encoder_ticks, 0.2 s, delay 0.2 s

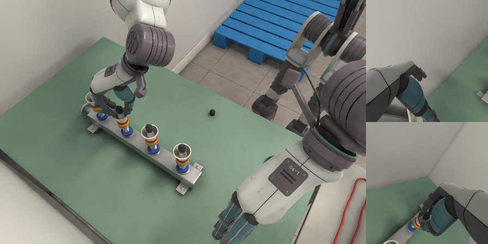R joints 109 38 -108 100 55 -90 117, 758 -201 187, 0 -1 -100, 64 -76 1, 26, tips 21 32 153, 34 78 155, 9 79 154. L joints 66 43 -34 112 43 -95 39, 729 242 323, 0 0 -100, -100 0 0, 119, tips 21 13 152, 30 -130 154, 6 -130 154. Torso joints 523. Base. Camera 900 271 794, -35 -43 -83, -77 64 -2
3284,2482,821,3187,2669,1028,3378,26,21,32,153,34,78,155,9,79,154,2799,2539,1664,3319,2533,969,2494,119,21,13,152,30,-130,154,6,-130,154,523,0,0,2048

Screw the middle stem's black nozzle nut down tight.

3313,2595,775,3247,2613,1393,2920,23,21,37,153,33,80,154,9,80,154,2797,2538,1663,3316,2532,971,2493,119,21,13,152,30,-130,154,6,-130,154,524,0,0,2048
